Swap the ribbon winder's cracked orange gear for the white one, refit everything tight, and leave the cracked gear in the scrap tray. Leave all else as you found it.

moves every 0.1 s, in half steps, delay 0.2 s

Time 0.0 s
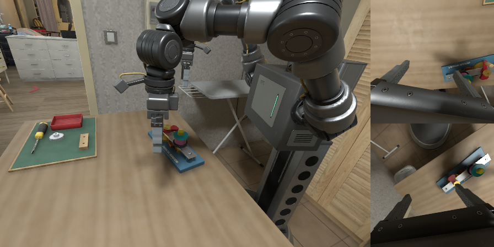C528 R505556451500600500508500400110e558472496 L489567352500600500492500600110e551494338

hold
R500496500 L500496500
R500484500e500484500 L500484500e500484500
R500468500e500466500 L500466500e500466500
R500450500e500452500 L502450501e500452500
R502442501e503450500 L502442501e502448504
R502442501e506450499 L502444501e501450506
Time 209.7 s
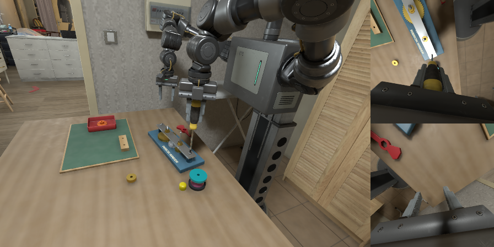C528 R483591486500600500400500507054e479497541 L514568384500600500596500473029e555479342

L500508500501620498500e499498502
L500508500501620498500e500496503
L501508498501620498500e502496501
L500508500501620498500e502496501
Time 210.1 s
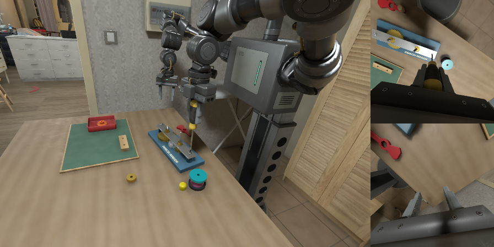C528 R483591486500600500400500507054e479497541 L514568384500600500548500412029e555478343

L500508500500620500500e499496502
L500508500500620500500e500496503
L500508500501622498500e502496501
L500508500501622498500e500496503
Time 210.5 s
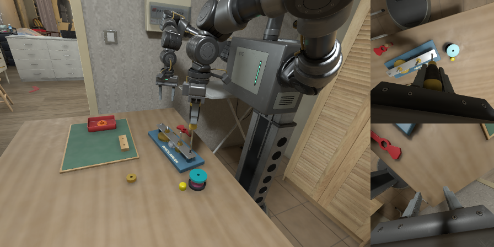C528 R483591486500600500400500507054e479497541 L514568384500600499472499404029e555476344

L500508500501620498500e500496503
L500508500503622500500e500496503
L502508501503620500500
L502508501501622498500
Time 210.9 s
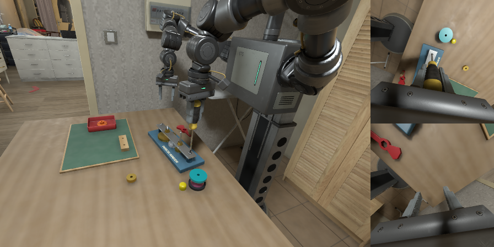C528 R483591486500600500400500507054e479497541 L514568384500600499411500454029e556475345

L502508501501620498500
L502508501501620498500e500496503
L502508501501620498500e502494504
L502508501501614498500e501494506
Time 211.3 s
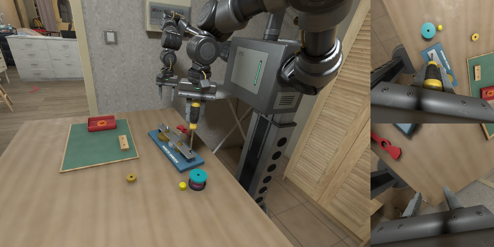C528 R483591486500600500400500507054e479497541 L514568385500600499405500531029e556474346

L500508500501576498500e499498502
L500508500503534500500
hold
hold
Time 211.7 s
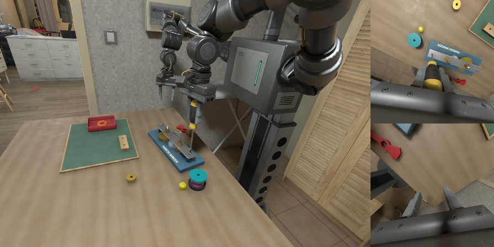C528 R483591486500600500400500507054e479497541 L514568385500600499441500581029e556472347

L502498501
L502490501501494498500
L500488500501458498500
L500490500500416500500
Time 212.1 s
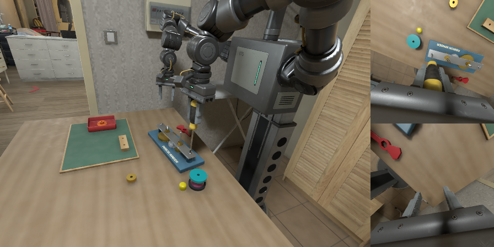C528 R483591485500600500400500507054e479497541 L514568385499600500442500581029e557472346

L500496500500388500500e499506494
L500500500500382500500
L500500500500382500500
L500500500500382500500e498506496
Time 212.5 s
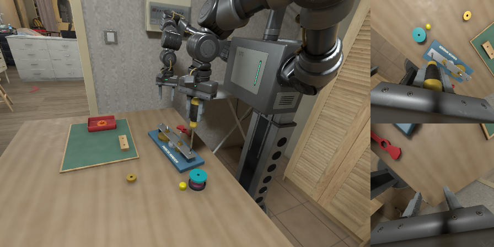C528 R483591485500600500400500507054e479497541 L514567385500600500407500537029e557473345

L500500500500382500500
L501500498500384500500
L501498498500382500500
L501500498500382500500e500506497
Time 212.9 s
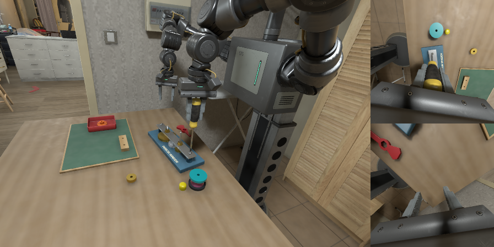C528 R483591485500600500400500507054e479497541 L514567385500600500408500460029e556475344

L500500500500382500500
L502500501498382499500
L502498501498380499500
L500500500500382500500e497506498
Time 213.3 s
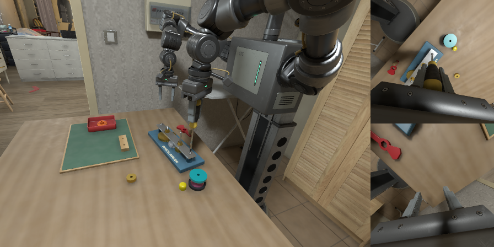C528 R483591485500600500400500507054e479497541 L514567384500600500464500407029e556476343

L500500500500382500500
L503500500500380500500
L502498501500380500500e500506497
L502498501500382500500
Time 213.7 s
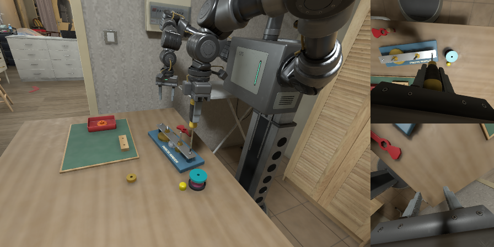C528 R483591485500600500400500507054e479497541 L514567384500600500541500409029e555478342

L500500500500382500500
L500500500500380500500e498506496
L500500500500382500500
L502498501500384500500
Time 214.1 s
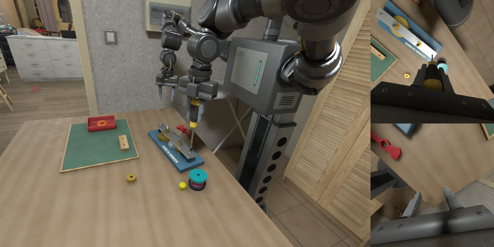C528 R483591485500600500400500507054e479497541 L514567384500600500594500467029e555479341

L502500501501382498500e497506498
L500502500501390498500
L500510500500426500500
L500516500500474500500
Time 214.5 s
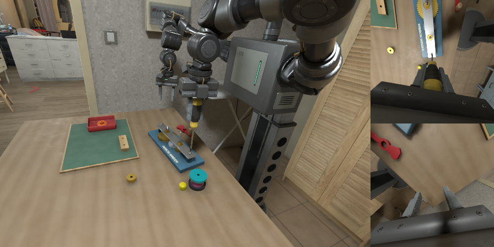C528 R483591485500600500400500507054e479497541 L514567384500600500590500544029e555480341

L500514500500536500500
L502508501500586500500
L502508501500614500500e499496504
L500508500501620498500e502494504
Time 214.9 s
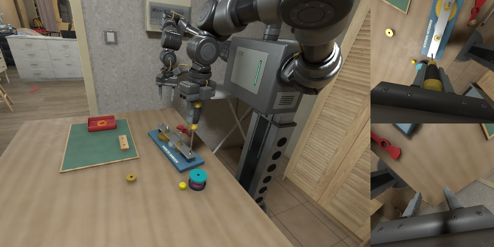C528 R483591485500600500400500507054e479497541 L514568384500600500587500549029e554482341

L500508500501618498500e502494504
L500508500501622498500e502498501
L500508500501622498500e500498500
L500508500501622498500e500498500
